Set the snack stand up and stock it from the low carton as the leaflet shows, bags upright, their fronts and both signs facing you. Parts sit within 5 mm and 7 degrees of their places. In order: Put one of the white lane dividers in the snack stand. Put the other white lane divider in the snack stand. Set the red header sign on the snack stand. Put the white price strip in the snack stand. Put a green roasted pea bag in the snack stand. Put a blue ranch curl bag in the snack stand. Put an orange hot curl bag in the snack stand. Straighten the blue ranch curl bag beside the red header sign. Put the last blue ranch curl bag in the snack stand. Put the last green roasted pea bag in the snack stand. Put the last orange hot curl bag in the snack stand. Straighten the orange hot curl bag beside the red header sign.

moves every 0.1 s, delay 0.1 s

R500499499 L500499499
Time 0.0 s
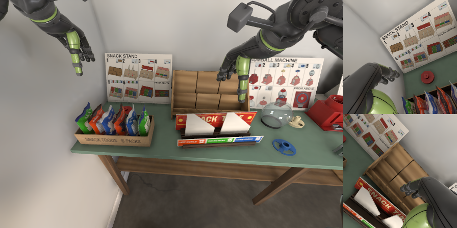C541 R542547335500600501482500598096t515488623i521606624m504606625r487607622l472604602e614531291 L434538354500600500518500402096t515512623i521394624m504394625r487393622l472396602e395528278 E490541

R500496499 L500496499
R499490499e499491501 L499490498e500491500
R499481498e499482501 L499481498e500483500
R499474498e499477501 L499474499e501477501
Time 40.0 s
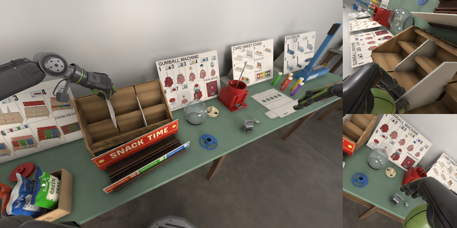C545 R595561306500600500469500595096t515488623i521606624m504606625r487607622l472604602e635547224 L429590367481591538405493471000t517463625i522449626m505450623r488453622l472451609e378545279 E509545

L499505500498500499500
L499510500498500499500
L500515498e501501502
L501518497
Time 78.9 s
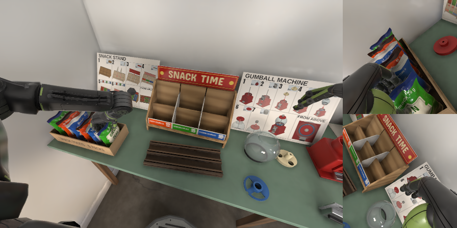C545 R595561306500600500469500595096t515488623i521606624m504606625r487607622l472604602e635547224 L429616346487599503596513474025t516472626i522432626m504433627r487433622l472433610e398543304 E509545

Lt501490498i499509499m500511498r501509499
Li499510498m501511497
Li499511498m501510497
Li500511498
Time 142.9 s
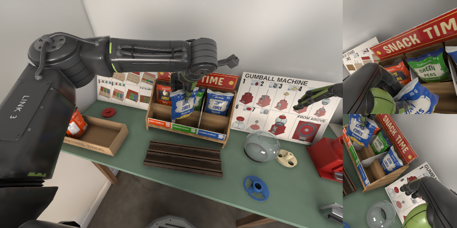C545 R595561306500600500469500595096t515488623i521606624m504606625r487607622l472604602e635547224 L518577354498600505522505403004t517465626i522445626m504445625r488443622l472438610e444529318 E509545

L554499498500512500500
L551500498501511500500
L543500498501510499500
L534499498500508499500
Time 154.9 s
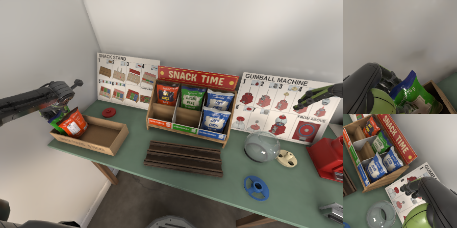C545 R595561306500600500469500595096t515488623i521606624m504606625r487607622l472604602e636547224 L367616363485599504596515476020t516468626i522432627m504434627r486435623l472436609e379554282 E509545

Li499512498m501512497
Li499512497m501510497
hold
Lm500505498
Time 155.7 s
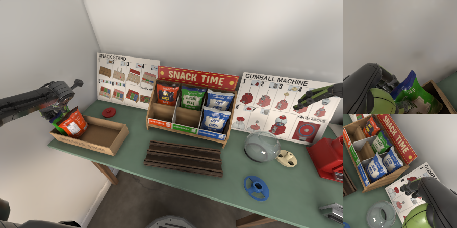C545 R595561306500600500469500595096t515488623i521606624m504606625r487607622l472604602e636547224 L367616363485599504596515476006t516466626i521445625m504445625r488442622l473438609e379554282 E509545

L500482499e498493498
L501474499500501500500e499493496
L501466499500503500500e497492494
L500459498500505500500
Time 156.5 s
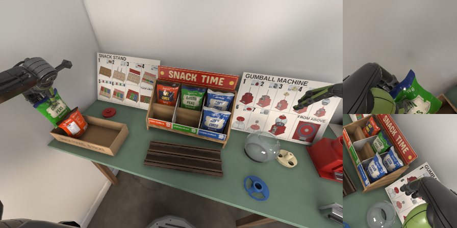C545 R595561306500600500469500595096t515488623i521606624m504606625r487607622l472604602e636547224 L368589363486599506591515462005t516465626i521445625m504446625r488442622l473438609e376548275 E509545

L522469499500518500500
L531478499500518500500
L541487498500519500500
L548494498500519500500
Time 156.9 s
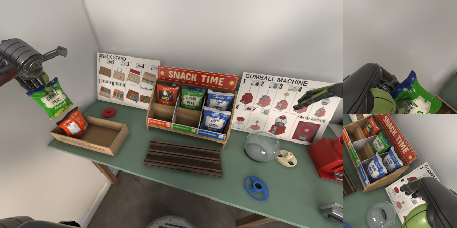C545 R595561306500600500469500595096t515488623i521606624m504606625r487607622l472604602e636547224 L379577363488599509578515439004t517465626i521445625m504446625r488442622l473438609e375547272 E509545

L551498497500519500500
L552500497499519500500e503495505
L552499498500519500500
L552499498500519499500t500494498
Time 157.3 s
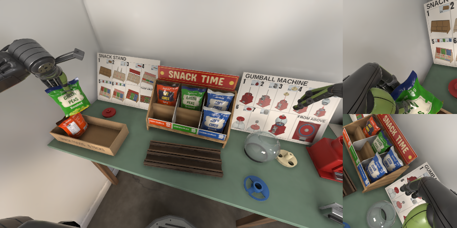C545 R595561306500600500469500595096t515488623i521606624m504606625r487607622l472604602e636547224 L401577362490599512557515419004t517465626i521445625m504446624r488442622l473438609e376546274 E509545

L552500497499519499500
L552500497499519499500
L552500498500519499500
L551499498500519500500e510492516
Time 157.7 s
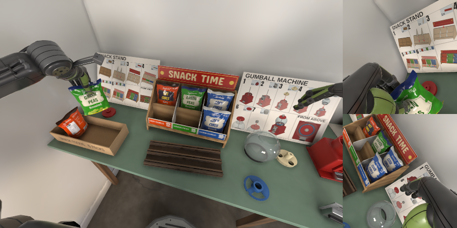C545 R595560306500600500469500595096t515488623i521606624m504606625r487607622l472604602e635547224 L420577362494599513536515408004t517464625i521445625m504446624r488442622l473438609e378545279 E509545

L551499498500518500500
L552499498500519499500
L551500498500519499500
L551500498500519499500
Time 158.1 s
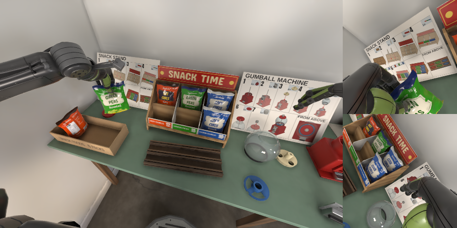C545 R595560306500600500469500595096t515488623i521606624m504606625r487607622l472604602e635547224 L446578362498599514505514401003t517464625i521446625m504446624r488442622l473438609e384542289 E509545

L551499498500519500500e519493522
L551499498500519500500e521492522
L551499498500519499500
L551500498500519499500
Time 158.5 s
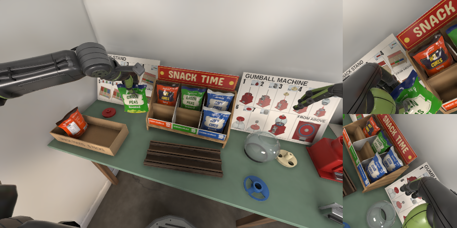C545 R595561306500600500469500595096t515488623i521606624m504606625r487607622l472604602e635547224 L466578361501599514480514403003t517464625i521446625m504446624r488442622l473438609e391540296 E509545

L551499498500518499500
L551500498500518499500e530496522
L551500498500519500500
L550499498500519500500
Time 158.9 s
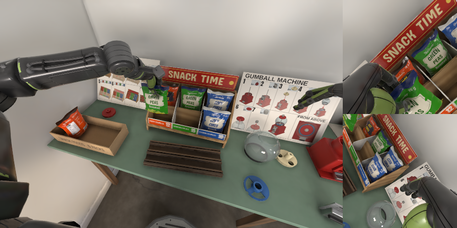C545 R595561306500600500469500595096t515488623i521606624m504606625r487607622l472604602e635547224 L491579361506599512451513414003t518464625i521446625m504446624r488442622l473438609e405538308 E509545

L549499498500518499500
L546499498500517499500
L539499498500515499500e529502513
L531499499500512499500e524499509
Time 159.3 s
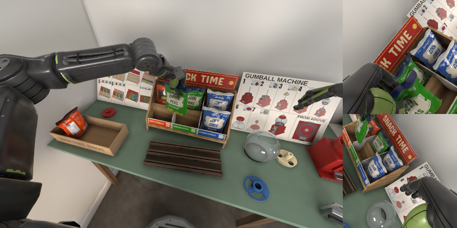C545 R595561306500600500469500595096t515488623i521606624m504606625r487607622l472604602e635547224 L510579360508599510432513427003t518464625i521446625m504446624r488442622l473438609e416539314 E509545

L521499499501508499500e517500506
L512499499501505499500
L505499499
hold
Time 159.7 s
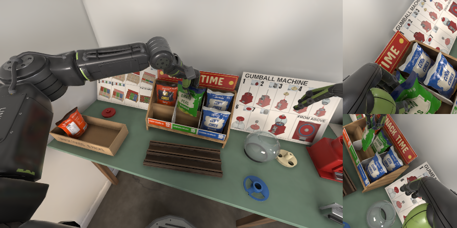C545 R595561306500600500469500595096t515488623i521606624m504606625r487607622l472604602e635547224 L521579360510599509423513438003t518464625i521446625m504446624r488442622l473438609e424539317 E509545

L499498498500500500500
hold
hold
L499498498501500500500
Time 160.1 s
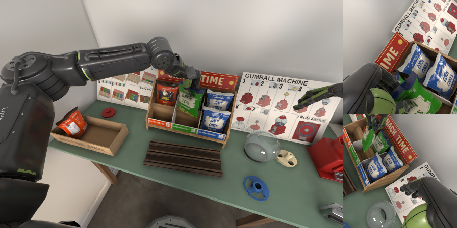C545 R595561306500600500469500595096t515488623i521606624m504606625r487607622l472604602e635547224 L521579360510599508423513438003t518464625i521446625m504446624r488442622l473438609e424539317 E509545

L500497496503501501500
L502497494504501501500
L504499494505501501500
L504505497504500501500
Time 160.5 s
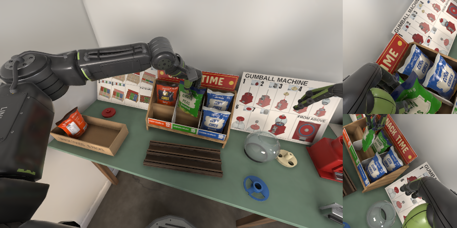C545 R595561306500600500469500595096t515488623i521606624m504606625r487607622l472604602e635547224 L522578359509599512422515439003t518464625i521446625m504446624r488442622l473438609e424538317 E509545

L503512502503500501500
L500518506
L497519507
L494519504
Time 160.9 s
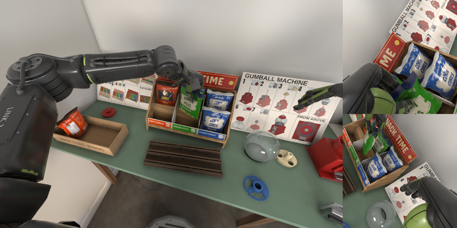C545 R595561306500600500469500595096t515488623i521606624m504606625r487607622l472604602e635547224 L523585360508598516422516440003t518464625i521446625m504446624r488442622l473438609e425542318 E509545

L493518501500499500500
L494518499500497500500
L497518499500495500500
L500516499500491500500e506504502
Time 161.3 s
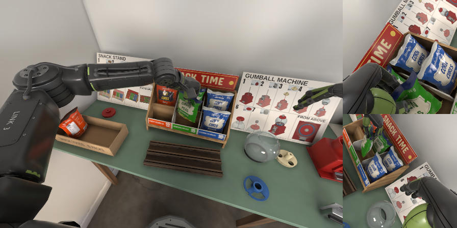C545 R595561306500600500469500595096t515488623i521606624m504606625r487607622l472604602e635547224 L521593361507598516423516438003t518464625i521446625m504446624r488442622l473438609e425547318 E509545

L502514500500487501500
L503512502499484501500
L504512503499482501500
L503513503499483501500
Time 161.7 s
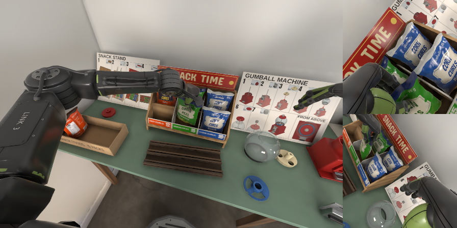C545 R595561306500600500469500595096t515488623i521606624m504606625r487607622l472604602e635547224 L522599362504599516435515425003t518464625i521446625m504446624r488442622l473438609e429547319 E509545

L502515503499485501500
L500515502498490500500
L499514501498494499500
L497509501498497498500
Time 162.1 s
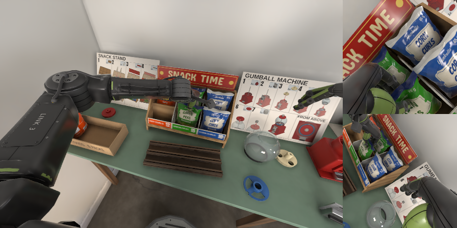C545 R595561306500600500469500595096t515488623i521606624m504606625r487607622l472604602e635547224 L523606364500599514453512412003t518464625i521446625m504446624r488442622l473438609e436552321 E509545

L496505500
hold
L498499499500500499500
hold
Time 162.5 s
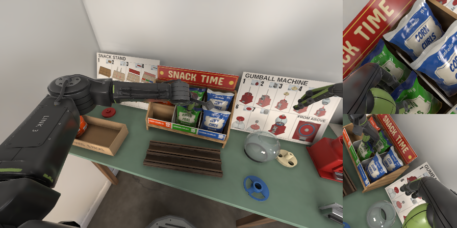C545 R595561306500600500469500595096t515488623i521606624m504606625r487607622l472604602e635547224 L523609364501599512455511412003t518464625i521446625m504446624r488442622l473438609e435553320 E509545

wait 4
L498498499
hold
hold
hold
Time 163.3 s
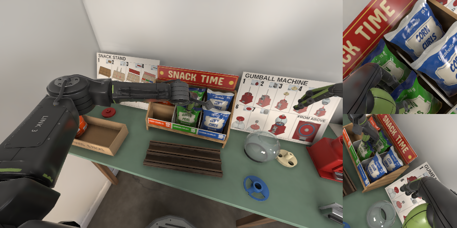C545 R595561306500600500469500595096t515488623i521606624m504606625r487607622l472604602e635547224 L523608364502599512455512411003t518464625i521446625m504446624r488442622l473438609e435553320 E509545

Lt497510499i500485500m500485501r500491500l500492500
Lt496519498i500479499m500476500r500488500l500490500
L498498498t496520498i500477499l500490500
Lt499510499i500490500m500491500r500491500l500492500
L498498498t500501501i500499501m500501501
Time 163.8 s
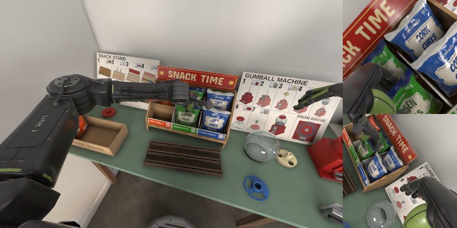C545 R595561306500600500469500595096t515488623i521606624m504606625r487607622l472604602e635547224 L522608364502599512455512412041t514481624i521425624m504424625r488431622l473428609e434553320 E509545

L498497497t501497501
L498494497i500503501
L498490498m500501500
L499482497e501489500
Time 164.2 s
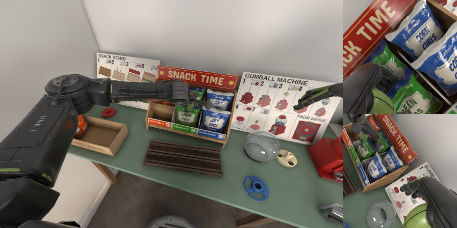C545 R595561306500600500469500595096t515488623i521606624m504606625r487607622l472604602e635547224 L522607363502599512455512411038t515480624i521426625m504427626r488427622l473424609e434553320 E509545

L498476496e498483499
L492472495500502501500
L484472494500504501500
L474476495500507502500
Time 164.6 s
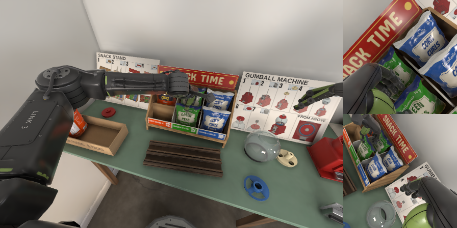C545 R595560306500600500469500595096t515488623i521606624m504606625r487607622l472604602e635547224 L520596362501599512453511412037t515479624i521427626m504427626r488426622l473424609e430545319 E509545

L463486496500509503500
L454494497500512503500
L447499497499514504500e452498480
L443502497499515505500
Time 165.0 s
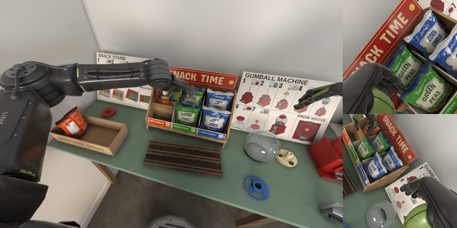C545 R594560306500600500469500595096t515488623i521606624m504606625r487607622l472604602e635547224 L507591360499599512442510419037t515479624i521427626m504427626r488426622l473424609e417544315 E509545

L443502497500515504500
L443504496500516504500
L443502497500516505500
L443502497499515505500
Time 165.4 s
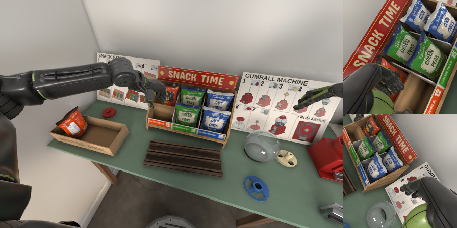C545 R595561306500600500469500595096t515488623i521606624m504606625r487607622l472604602e635547224 L479593359495599513423505436037t515479624i521427626m504427626r488426622l473424609e393546300 E509545

L443503497499515505500
L443503497500516505500e476503472
L443503497500516505500
L443502497500515505500
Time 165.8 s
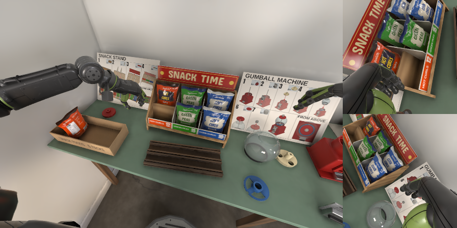C545 R595561306500600500469500595096t515488623i521606624m504606625r487607622l472604602e635547224 L455595358491599514411498455037t515479624i521427626m504427626r488426622l473424609e383548287 E509545

L444503496499515505500
L443503497500516505500
L444503497500516505500
L444503497500515505500
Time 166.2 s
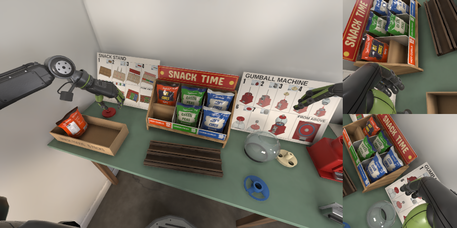C545 R595560306500600500469500595096t515488623i521606624m504606625r487607622l472604602e635547224 L434596357488598516404493474037t515479624i521427626m504427626r488426622l473424609e379550281 E509545

L444503496500515505500
L443503496500516505500e499498496
L444502497500516506500e501495501
L445502497500515506500e501499504
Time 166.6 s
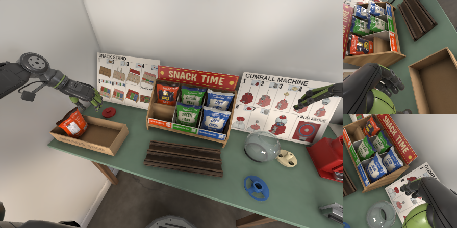C545 R595561306500600500469500595096t515488623i521606624m504606625r487607622l472604602e636547224 L406598356486597519401486499037t515479624i521427626m504427626r488426622l473424609e377550277 E509545

L447503497499514505500e505499507
L453503497499513505500e505499509
L462501498500511504500
L473500498500508503500
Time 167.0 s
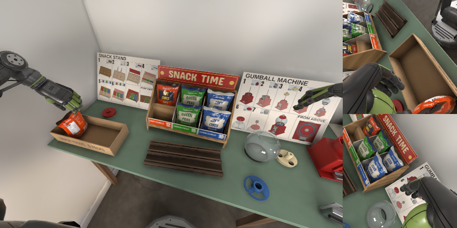C545 R595561306500600500469500595096t515488623i521606624m504606625r487607622l472604602e636547224 L386599355484596521404480517037t515479624i521427626m504427626r488426622l473424609e378550279 E509545

L483499499500505503500
L493499499
L499499499
hold
